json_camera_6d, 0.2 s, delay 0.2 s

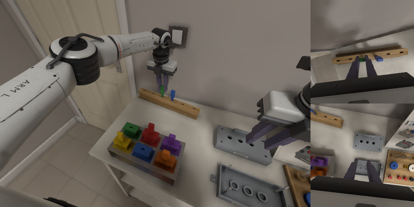R 286 104 347, 8 59 81, 92 27 -29, 34. L 41 -81 667, 9 61 79, 87 33 -36, 21. Base. Camera 501, 0 -73 -69
{"right": {"position": [0.286, 0.104, 0.347], "rotation": [0.384, -0.764, 0.519, 0.920, 0.269, -0.286], "gripper": 0.034}, "left": {"position": [0.041, -0.081, 0.667], "rotation": [0.482, -0.717, 0.504, 0.872, 0.335, -0.357], "gripper": 0.021}, "base": [0.000, 0.000, 0.000]}

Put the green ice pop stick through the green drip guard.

{"right": {"position": [0.286, 0.104, 0.346], "rotation": [0.384, -0.763, 0.520, 0.920, 0.268, -0.286], "gripper": 0.034}, "left": {"position": [0.030, -0.135, 0.589], "rotation": [0.464, -0.726, 0.508, 0.882, 0.323, -0.344], "gripper": 0.016}, "base": [0.000, 0.000, 0.000]}
